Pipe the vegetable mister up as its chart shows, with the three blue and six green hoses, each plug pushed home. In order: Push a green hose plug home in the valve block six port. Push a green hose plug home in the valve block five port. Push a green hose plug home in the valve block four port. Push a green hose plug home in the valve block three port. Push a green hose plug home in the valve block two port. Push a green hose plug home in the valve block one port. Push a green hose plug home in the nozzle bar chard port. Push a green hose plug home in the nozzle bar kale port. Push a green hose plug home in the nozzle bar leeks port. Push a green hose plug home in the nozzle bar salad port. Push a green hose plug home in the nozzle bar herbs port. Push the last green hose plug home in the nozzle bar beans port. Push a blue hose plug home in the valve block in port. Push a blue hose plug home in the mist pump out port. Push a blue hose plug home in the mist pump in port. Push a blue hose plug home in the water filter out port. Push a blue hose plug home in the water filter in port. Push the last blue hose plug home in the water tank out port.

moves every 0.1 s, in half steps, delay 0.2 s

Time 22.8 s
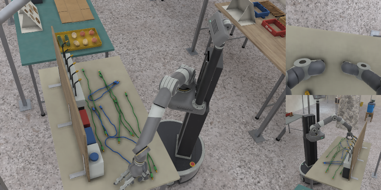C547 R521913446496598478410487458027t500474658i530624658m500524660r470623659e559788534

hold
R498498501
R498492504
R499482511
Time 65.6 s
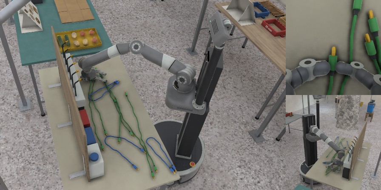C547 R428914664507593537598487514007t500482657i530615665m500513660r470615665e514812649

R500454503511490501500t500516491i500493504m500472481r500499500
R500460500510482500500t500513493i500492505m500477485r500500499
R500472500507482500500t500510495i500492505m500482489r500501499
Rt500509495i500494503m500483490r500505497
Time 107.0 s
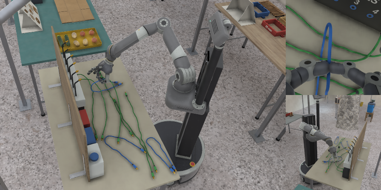C547 R449883634461590482436488576000t500482656i530595676m500500659r470595676e560786684

R526420508497504500500
R523420507497506500500
R523422507499506498500
R525422506499504498500
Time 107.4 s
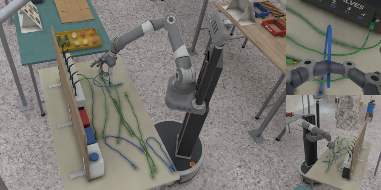C547 R454865636460590483439488578000t500482656i530595676m500500659r470595677e571777683

R525420506499504498500
R520418507499506498500
R516418505499506498500
R515418503499506498500e525486493
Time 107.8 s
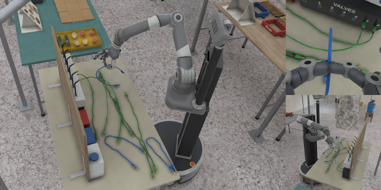C547 R460848637460590484442489581000t500482656i530595676m500500659r470595677e580770680

R512418503499508498500e516502505
R509420506499510498500e507510510
R508422504500508500500e504504505
R507436502500506500500e499504506
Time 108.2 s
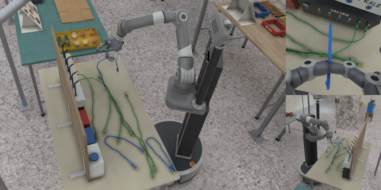C547 R464830638459590485447489584000t500482656i530595676m500500659r470595677e586766678

R506456501499504498500e496504505
R501478502499502498500e496502501
R498492501e499500498
Re499500498
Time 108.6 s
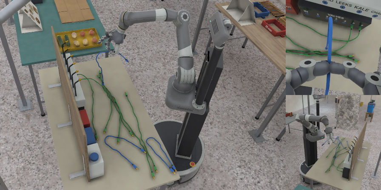C547 R465816639458590487451490587000t500482656i530595676m500500659r470595677e587767679

hold
hold
hold
hold
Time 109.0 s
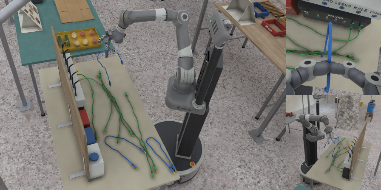C547 R465815639459590487451490587000t500482656i530595676m500500659r470595677e586767679

hold
hold
hold
hold
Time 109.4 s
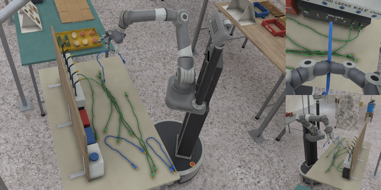C547 R465815639459590487451490587000t500482656i530595676m500500659r470595677e586767679

hold
hold
hold
hold
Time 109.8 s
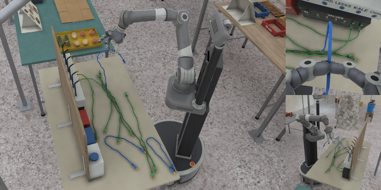C547 R465815639459590487451490587000t500482656i530595676m500500659r470595677e586767679

hold
hold
hold
hold
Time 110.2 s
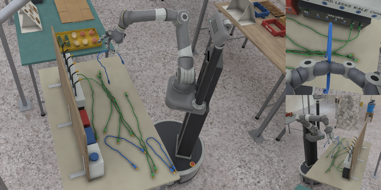C547 R465815639459590487451490587000t500482656i530595676m500500659r470595677e586767679

hold
hold
hold
hold
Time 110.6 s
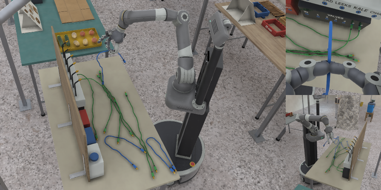C547 R465815639459590487451490587000t500482656i530595676m500500659r470595677e586767679

hold
hold
hold
hold
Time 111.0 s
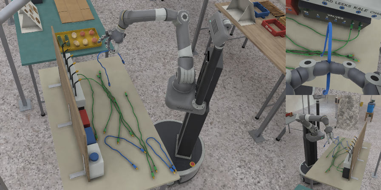C547 R465815639459590487451490587000t500482656i530595676m500500659r470595677e586767679

hold
hold
hold
hold
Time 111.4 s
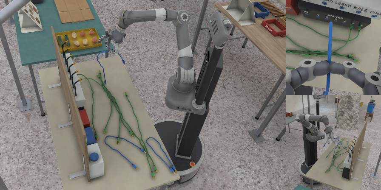C547 R465815639459590487451490587000t500482656i530595676m500500659r470595677e586767679

hold
hold
hold
hold
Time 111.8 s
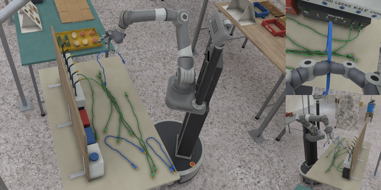C547 R465815639459590487451490587000t500482656i530595676m500500659r470595677e586767679

R506500501500506500500
R511500501500514500500
R521498501501524502500
R528498504501532502500
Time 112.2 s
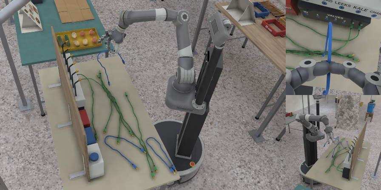C547 R466815639458590489454490588000t500482656i530595676m500500659r470595677e588766678

R531502504500534500500
R531502504499536498500
R532502506500536497500e528476471
R534502504502536499500e525482476
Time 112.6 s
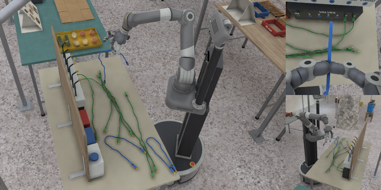C547 R471815640456590498473490596000t500482656i530595676m500500659r470595677e595759672

R532502506500538500500e524478472
R532502503500538500500e517484479
R532502503502536499500e510494493
R532502506500536497500e506500498
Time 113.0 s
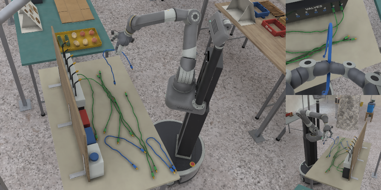C547 R478816642458590510502490599000t500482656i530595676m500500659r470595677e602754665

R532500506499536498500e506494491
R531502504500536500500e506490485
R530504507502538499500e500494490
R529504511502538499500e495496494
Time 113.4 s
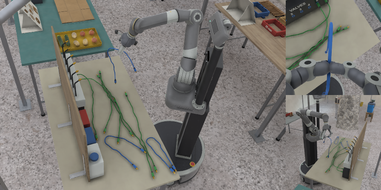C547 R486816643462590521530490595000t500482656i530595676m500500659r470595677e604753664

R527506512500538497500e497492487
R528508514500536497500e497490487
R528508514500536500500e499490486
R529506515500538500500e497490487
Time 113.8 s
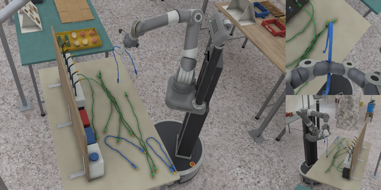C547 R492817645470590532556490582000t500482656i530595676m500500659r470595677e604752661

R529506515500538497500e495492484
R528508514500536497500e493492485
R525508513500538500500e497486477
R527506515500538500500e497486477
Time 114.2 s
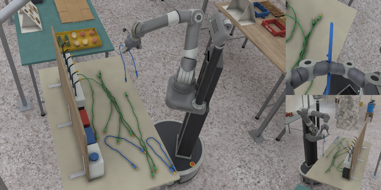C547 R499819649480590539577490563000t500482656i530595676m500500659r470595677e604750659

R527510515500536497500e495492486
R520518520499532498500
R507536530496522498500
R498556537494514495500
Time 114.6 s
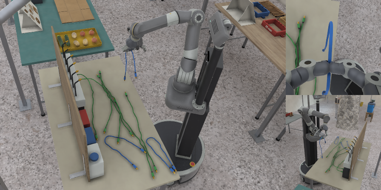C547 R505821652492590542592490539000t500482656i530595676m500500659r470595677e604748655

R485572547492508496500
R479580551490502497500e470532553
R479582551489500499500e471544567
R478584550489500499500e471548567
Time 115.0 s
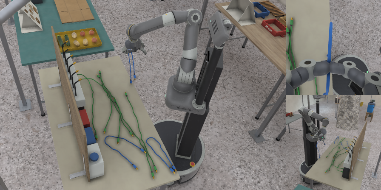C547 R505833660500592539596489527000t500482656i530595676m500500659r470595677e599749656

R476586548490500500500e471550565
R477588545491500502500e473554563
R477586545491500502500e475560562
R477586545491498502500e477564558
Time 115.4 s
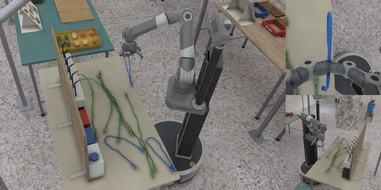C547 R501851671503595531596489527000t500482656i530595676m500500659r470595677e591759670

R475588547493498500500
R474588545494500502500
R470588543492500503500
R467586543494500502500
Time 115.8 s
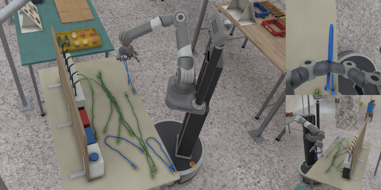C547 R495873682504597525596489527000t500482656i530595676m500500659r470595677e583775685

R464584542495500504500
R461580538495500504500e470572533
R460572530e467568526
R460564523e467558516
